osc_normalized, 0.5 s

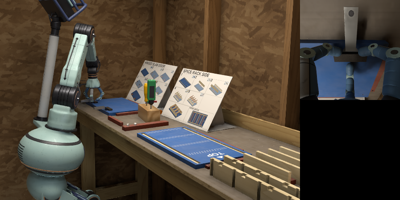R 252 391 28, 0 0 -100, 49 87 0, 37, tips 0 -27 133, 23 13 133, -23 13 132. Base. Camera -642 -2076 548, 46 87 -19, 88 -47 0

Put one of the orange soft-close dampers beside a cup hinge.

[0.218, -0.325, 0.377, 0.152, -0.153, -0.001, 0.48, 0.000, 0.000, 0.000, 0.000, 0.000, 0.000, 0.000, 0.000, 0.000, 0.000, 0.000, 0.000]
